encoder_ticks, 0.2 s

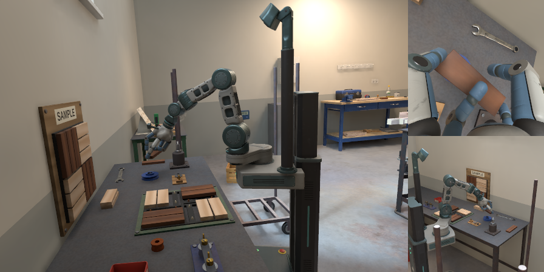R joints -51 64 3 122 -7 22 83, 606 70 140, 54 -1 -84, -1 -100 0, 140, tips 0 -80 157, 41 0 158, 0 79 157, 13 0 136. Torso joints 543. Base. Camera 98 1352 467, 18 -97 -19, -98 -17 -6
1468,2771,2084,3435,1970,2303,2990,140,0,-80,157,41,0,158,0,79,157,13,0,136,543,0,0,2048

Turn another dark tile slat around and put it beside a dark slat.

1473,2776,2054,3470,1895,2311,2909,125,0,-75,158,41,0,158,0,71,158,13,0,136,543,0,0,2048
